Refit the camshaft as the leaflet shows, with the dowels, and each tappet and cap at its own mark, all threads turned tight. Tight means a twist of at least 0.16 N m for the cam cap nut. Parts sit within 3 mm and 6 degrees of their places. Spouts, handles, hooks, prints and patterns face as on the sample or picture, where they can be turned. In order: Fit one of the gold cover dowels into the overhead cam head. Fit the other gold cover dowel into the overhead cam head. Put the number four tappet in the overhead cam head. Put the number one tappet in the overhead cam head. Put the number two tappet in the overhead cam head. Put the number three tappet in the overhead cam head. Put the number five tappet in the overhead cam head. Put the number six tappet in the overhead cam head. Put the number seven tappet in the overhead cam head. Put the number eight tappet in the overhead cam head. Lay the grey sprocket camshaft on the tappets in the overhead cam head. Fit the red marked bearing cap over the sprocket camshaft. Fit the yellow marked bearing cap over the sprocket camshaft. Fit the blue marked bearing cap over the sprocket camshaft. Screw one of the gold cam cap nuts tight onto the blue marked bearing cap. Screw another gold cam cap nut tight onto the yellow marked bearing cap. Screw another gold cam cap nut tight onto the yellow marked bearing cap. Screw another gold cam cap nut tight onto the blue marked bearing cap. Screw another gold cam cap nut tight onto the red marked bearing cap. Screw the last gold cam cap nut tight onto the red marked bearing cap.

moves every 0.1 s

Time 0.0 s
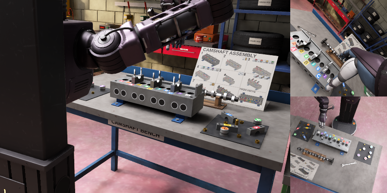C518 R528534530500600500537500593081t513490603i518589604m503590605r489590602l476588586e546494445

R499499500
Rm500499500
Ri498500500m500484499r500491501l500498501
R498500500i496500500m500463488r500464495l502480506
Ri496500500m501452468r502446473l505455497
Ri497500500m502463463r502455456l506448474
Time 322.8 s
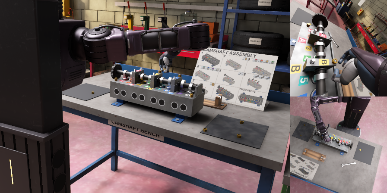C518 R525569563500600500464500593010t515523590i514555592m505536562r492534555l482533549e541518476

R499500502
R495500509
R490500516
R486500510
R484499499
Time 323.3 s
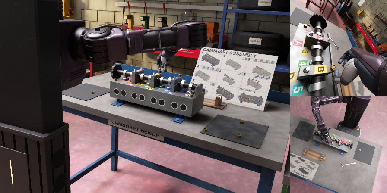C518 R522569567500600500465500593010t512523591i514555592m505536562r492534555l482533549e540518481

R481499494
R478499494
R485499486t507501500
R496499479t508503498
R510500485t503502499
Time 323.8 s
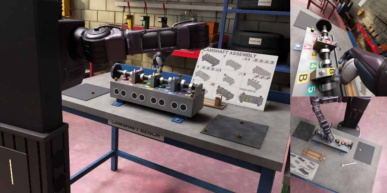C518 R517569561500600500464500593010t516523591i514555592m505536562r492534555l482533549e541518476

R516500498t500501500e501500494
R519500504e500499500
R520500505t498500500i499500500e500501500
R512501513e498499511
R497501521i500496498
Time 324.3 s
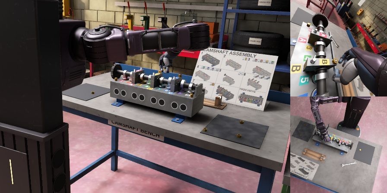C518 R525569564499600500464500593010t514524591i514556592m505536562r492534555l482533549e541518476

R485499515i500498499
R481499502
R480499495
R479499494t504501500
R486500486t508501500
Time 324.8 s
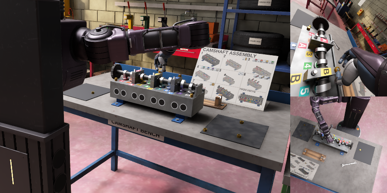C518 R518569565500600500464500593012t510521592i514555591m505536562r492534555l482533549e540517480

R496500479t511503498
R509500485t505502498
R516500497t500501499
R519500504t498500500
R521501505
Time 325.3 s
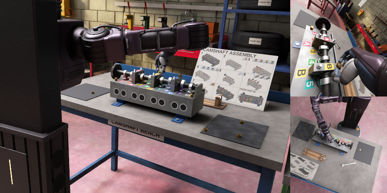C518 R522569562500600500464500593011t515524590i514559592m505536562r492534555l482533549e541518475

R513502513
R497501521e495493523
R484499516e496493517
R481498502
R481499494
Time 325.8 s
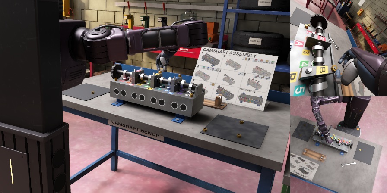C518 R521570567500600500465500593009t511524590i514555591m505536562r492534555l482533549e540517480

R479499494
R485499485t508500501
R494500477t512501500
R506500485t509502499
R515500498t501500499
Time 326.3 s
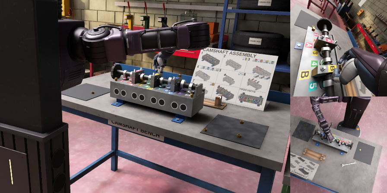C518 R519569560500600500464500593010t517524590i514555592m505536562r492534555l482533549e541518475

R519501504t498500500
R520501504
R511501512
R496500521
R484499516i500499500e496493517
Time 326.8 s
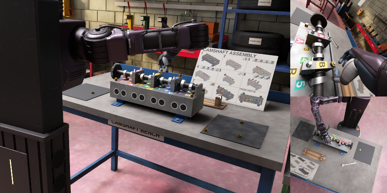C518 R523570567500600500464500593010t515524591i514555591m505536562r492534555l482533549e540518479

R481500502
R481499494
R479500493
R485500485t509500500
R494500476t512501500
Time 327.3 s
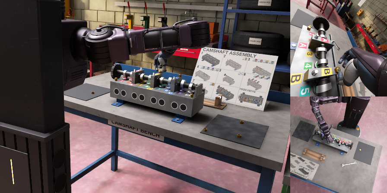C518 R519570565500600500464500593010t502523590i514555592m505536562r492534555l482533549e540516479

R503500481t515501500
R513499496t505501499
R518501507t500500499
R518501508t498500500
R513501510i499502501
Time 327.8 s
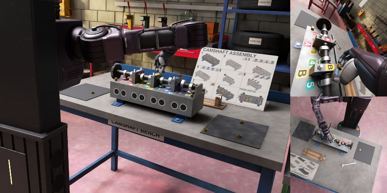C518 R520569561500600500463500593009t516524590i516555592m505536562r492534555l482533549e540518476

R507502512
R499502507
R491499500i499499499
hold
R495498498i500499500
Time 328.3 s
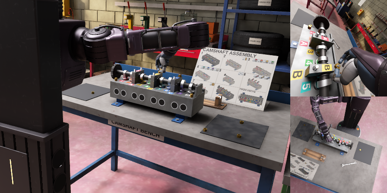C518 R521570563500600500464500593009t514524590i514556591m505536562r492534555l482533549e540518477

hold
hold
hold
R498500500500511500500e499493498
R498500499500523500500
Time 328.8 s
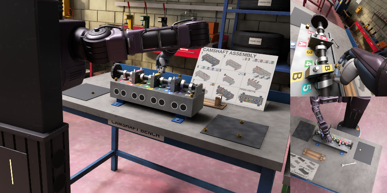C518 R521570564500600500473500596009t514524590i515555592m505536562r492534555l482533549e540517477

R499499499500530499500
R499499499500529500500
R499499500500519500500
R499499500500508500500
R499499500
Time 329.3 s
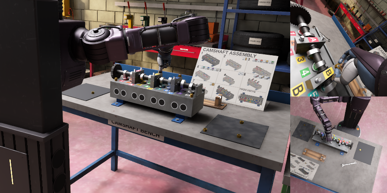C518 R521570563500600500505500600009t514524590i515555592m505536562r492534555l482533549e540514477

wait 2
Rt500504500i500495500
hold
Rt500504500i500495500
Ri500496500
Rt500502498i501494497
Rt502514492i504484489m500500498r500500498l501500499
Rt504524483i506476479m500500497l501500498
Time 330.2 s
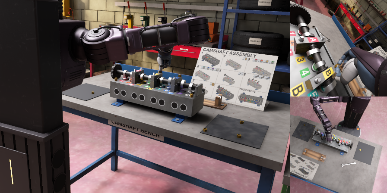C518 R521570563500600500505500600003t515527590i515550592m505536561r492534555l482533549e540514477

Rt505527480i507475477r500500497
R499499500501504500500t504528479i507473476m500500497l501500498
R499499500501510500500t505528479r500500498l500500498
R499500500500517500500i507472475m500500497r500500498
R499500500500523500500t505527478r500500498l500500498
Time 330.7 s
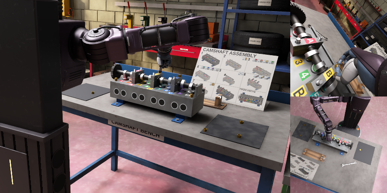C518 R521570563500600500517500599002t514529590i515551592m505536557r492533552l482533546e539513478

R499500500500527500500
R499500499500528500500i507472474m500500498r500500498l500501498e496493513
R500500499500528500500
R500500499500528500500
R500500499500497500500m500501498r500501498l500501499
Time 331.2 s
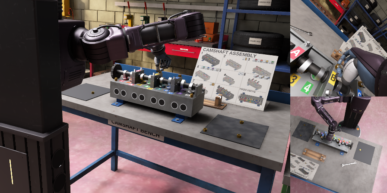C518 R520570563500600500559500581002t509530590i516551592m505536554r492533549l482534544e537511485

R500500499
hold
hold
Rt509526477r499501499
R500500500500501500500
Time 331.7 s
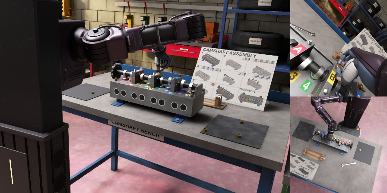C518 R520570563500600500549500587002t511530590i516551592m505537553r492535547l482535543e538512482

R500500500500506500500
R501500499500513500500
R501500499500517500500e496494510
R501500499500517500500
R502500499500512500500
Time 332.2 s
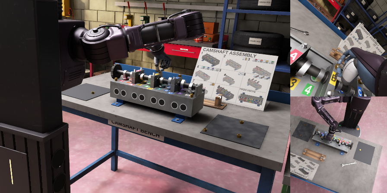C518 R520570563500600500564500577002t510530590i516551592m505537553r491535547l482535543e537510486

R502500499
hold
Rt511527476r500501500
hold
R500500500500500500500
hold
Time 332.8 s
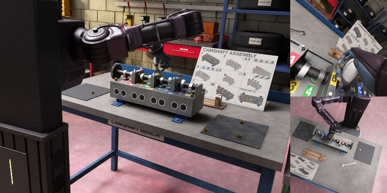C518 R520569563500600501567499575002t510529591i516551592m505537553r491536547l482535543e537510487

hold
hold
R499500500500500500500
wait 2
Rt511527476i507472475
R499500500500500500500
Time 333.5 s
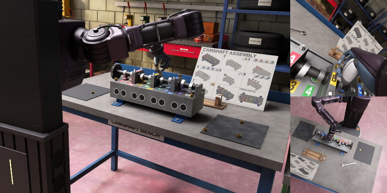C518 R520569563500600501566499575002t510529590i516551592m505537553r491536547l482535543e537510487

hold
Rt512528475
hold
Rt511525480i506474479
R500500500500503500500t506512493i502487493
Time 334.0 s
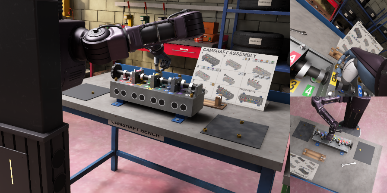C518 R520569563500600501565499576002t511529591i516551592m505537553r491536547l482535543e537510486

R501500500499504500500t500499500i500501500
Rt499497500i499503500
Rt498495499i498506500
R499500500500501500500t500487500i498513500m500499504r500500501l500500501
Rt502488500i498508499m500500505r500498505l500499504
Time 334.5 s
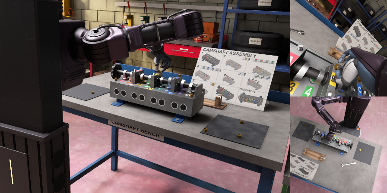C518 R521570563500600500568500573015t510520591i515559592m505537555r491536548l482535544e537510487

R498498499t503493500m500500505r500499504
R498496499500499500500t503500500m500500505l500499502
R499492500500493500500m500500505r500500502l500500501
R499487500500487500500l500500501
R500479500500488500500m500500502
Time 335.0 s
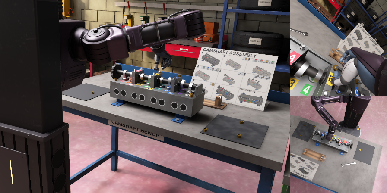C518 R521566563500600500560500580019t514518591i514561591m505537562r491534552l481534547e537510485

R501473498500495500500r500500502l501500501
R513471492500502499500l501500501
R528474485500508500500r500500502l500500501
R544486477500512500500l500500501e506503469
R554501471500515500500l500500501e507510465
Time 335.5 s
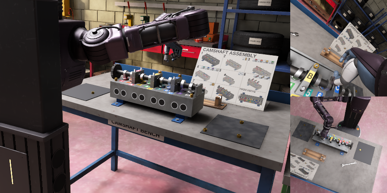C518 R534556556499600500567500574018t514518591i514561591m505537562r492534555l482533549e539508475

R558513469500515499500
R558519470500516499500
R558522470500516500500
R557524471500517500500
R557524470500516499500
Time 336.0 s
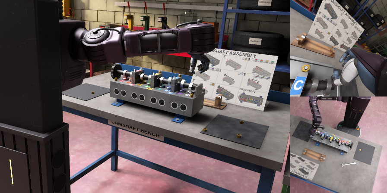C518 R563566541499600500585501553018t514518591i514561591m505537562r492534555l482533549e541518461

R556524471499516499500
R556525471499516499500
R556525471500517499500
R556528471500517499500
R554531472500516499500
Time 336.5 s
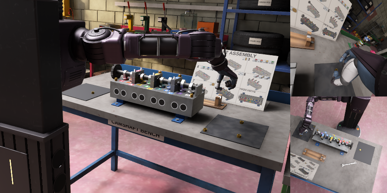C518 R591579526499600500596501528018t514518591i514561591m505537562r492534555l482533549e541524457

R549536475500515499500
R544540478500515499500
R532541484500512499500
R520540491500508499500
R509534496501505499500
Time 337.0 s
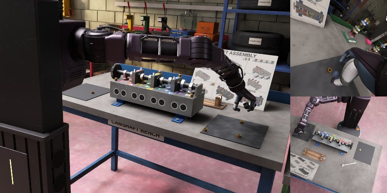C518 R608599517499600499600501508018t514518591i514561591m505537562r492534555l482533549e542529467

R502525499
R499514500
hold
hold
hold
hold
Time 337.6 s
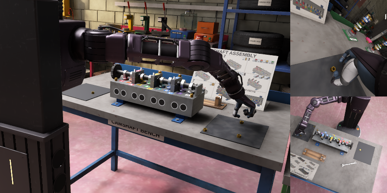C518 R609604517500600500600500507018t514518591i514561591m505537562r492534555l482533549e542533470

R498506500500501500500t500503500i500497500l501499501
R498512500500502500500t500505500i500495500
R498515500499502500500
R498512500i501495500
R498508500t501502500i501495500
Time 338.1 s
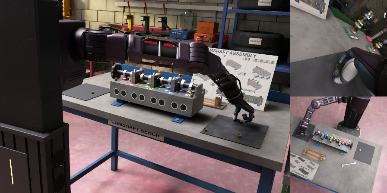C518 R609610517500600499600500505011t514523591i515556592m505537562r492534555l482533550e541535473

R498504500i501495500
R499502500t500502500i500495500
Rt500503500i500495500
Rt500503500i500496500
Rt500503500
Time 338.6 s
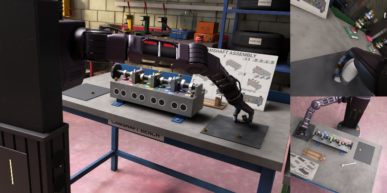C518 R609611517500600500600500505005t514525591i515550592m505537562r492534555l482533550e541536474

Rt500500499i500499499
Rt501502498i501496498m500500499r500500499l500500499
Rt500505497i501494497m500500497r500500497l500500498
R498497500l501500498
R498493500t500506498i501494498m500500497l501500498
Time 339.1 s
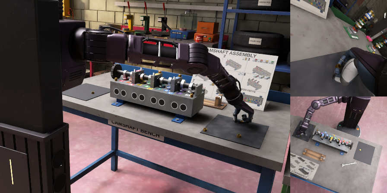C518 R609610518500600499600500505004t514526590i515549591m505537559r492534553l483533548e541536474

R498486499i501493497m500500497r500500498l501500498
R499477499501498500500t501507498r500500498
R498465501501493500500m500500497r500500498l500500498
R496455501500485500500
R489449503500477500500t501507497m500500498r500500498l500500498
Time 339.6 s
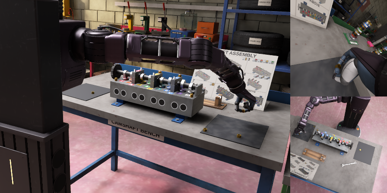C518 R608595518500600500598500518004t515526590i515549592m505537555r492534550l482533546e542531466

R481448505500471500500m500500498r500500498
R472451509500468500500
R464457512500466500500
R457464515500466500500m500501499r500501499l500501499
R452471516500466501500
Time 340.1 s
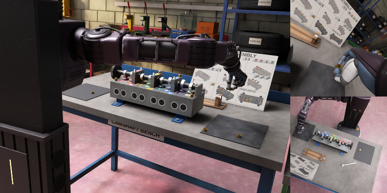C518 R592574523501600500574499567004t515526590i515549592m505537553r492534548l482533544e540527450

R449477518500466501500
R446482518500466501500
R445486519500466501500r500501499l500501499
R445489519500466501500
R444491520500466501500
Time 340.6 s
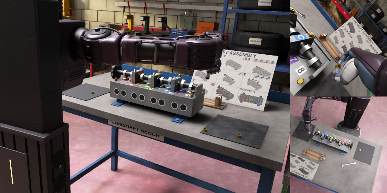C518 R569567531501600500531500595004t515526590i515549592m505538553r492535547l482534543e540527446

R444491519499466501500
R444491519499466501500
R444491520500466501500
R444492520500466501500e503490523
R444492520500466501500e503489527
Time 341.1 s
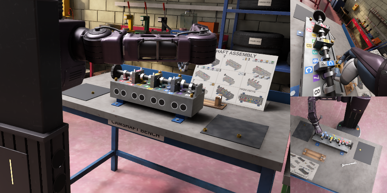C518 R540561542501600500468500595004t515526590i515549592m505538553r492536547l482535543e541525453

R444494519499467501500e502488530
R444496519499467501500e501490534
R447500518500472501500e500492533
R454506516500480501500
R467511511500488500500
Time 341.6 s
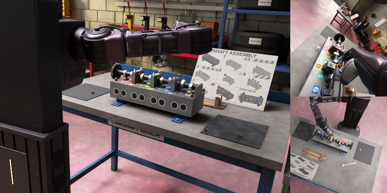C518 R516562550500600500429500571004t515526590i515549592m505538553r492536547l482535543e541520469

R481515506500494500500
R492513502
R497507500
hold
hold
hold
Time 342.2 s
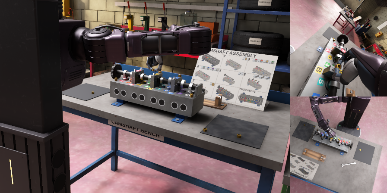C518 R512566551500600500427500569004t515526590i515549592m505538553r492536547l482535543e541521472

R499502499
R500505499
R500506499
R499504500
R498503500
